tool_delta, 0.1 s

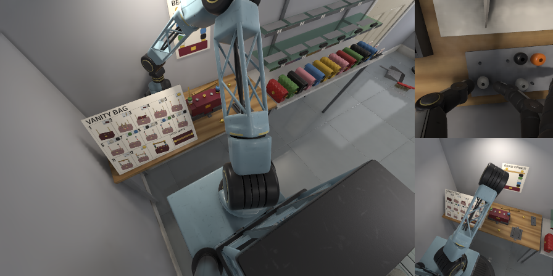R -250 756 679, -3 100 -2, -93 -4 -37, 33, tips 0 -29 176, 30 122 159, 0 27 177, -30 124 157. Camera 799, 0 86 51, 100 0 0

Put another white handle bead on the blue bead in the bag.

R501499508500500500501t500499500i500502498r500500500
